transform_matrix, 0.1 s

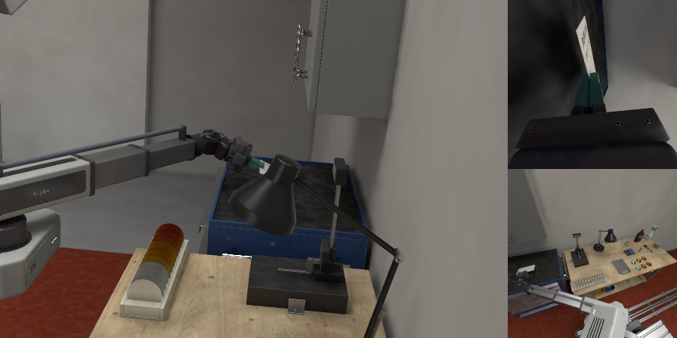R 671 622 147, 93 1 -37, 37 1 93, 0. Base. Camera 651 -1435 794, 0 95 -30, 100 3 8
matrix: -0.012 0.365 0.931 0.671 1.000 0.011 0.009 0.622 -0.007 0.931 -0.366 0.147; gripper: 0.000
base: 0.000 0.000 0.000

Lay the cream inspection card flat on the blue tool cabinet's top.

matrix: 0.013 0.423 0.906 0.708 1.000 -0.001 -0.014 0.634 -0.005 0.906 -0.423 0.136
